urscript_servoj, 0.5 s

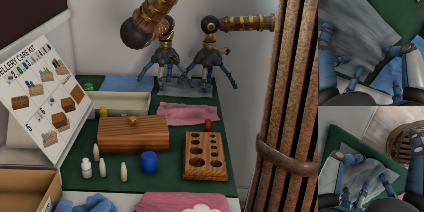R joints 56 43 -107 103 40 -88 -73, 539 -141 17, 0 0 -100, -63 78 0, 77, tips 0 -45 177, 132 0 168, 0 52 178, -133 0 168. L joints 21 43 -80 75 43 -86 1, 665 9 17, 0 0 -100, -63 78 0, 87, tips 0 56 178, 130 0 169, 0 -51 177, -130 0 169. Torso joints 505. Base. Camera -606 883 652, 75 -49 -44, -55 -83 -1
servoj([0.9752, 0.7497, -1.8701, 1.7953, 0.7052, -1.5361, -1.2817]) # right
rq_move(154) # right
set_thumb([0.000, -0.045, 0.177]) # right
set_index([0.132, 0.000, 0.168]) # right
set_middle([0.000, 0.052, 0.178]) # right
set_ring([-0.133, 0.000, 0.168]) # right
servoj([0.3613, 0.7582, -1.3983, 1.3086, 0.7426, -1.4987, 0.0150]) # left
rq_move(142) # left
set_thumb([0.000, 0.056, 0.178]) # left
set_index([0.130, 0.000, 0.169]) # left
set_middle([0.000, -0.051, 0.177]) # left
set_ring([-0.130, 0.000, 0.169]) # left
set_torso([0.505])
set_base([0.000, 0.000, 0.0000])

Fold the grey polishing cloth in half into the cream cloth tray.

servoj([0.9737, 0.7491, -1.8714, 1.7909, 0.7015, -1.5340, -1.2818]) # right
rq_move(179) # right
set_thumb([0.000, -0.036, 0.176]) # right
set_index([0.116, 0.000, 0.176]) # right
set_middle([0.000, 0.042, 0.176]) # right
set_ring([-0.120, 0.000, 0.176]) # right
servoj([0.3608, 0.7548, -1.3984, 1.3026, 0.7403, -1.4876, 0.0112]) # left
rq_move(174) # left
set_thumb([0.000, 0.045, 0.177]) # left
set_index([0.118, 0.000, 0.175]) # left
set_middle([0.000, -0.043, 0.176]) # left
set_ring([-0.118, 0.000, 0.176]) # left
set_base([0.000, 0.000, 0.0002])
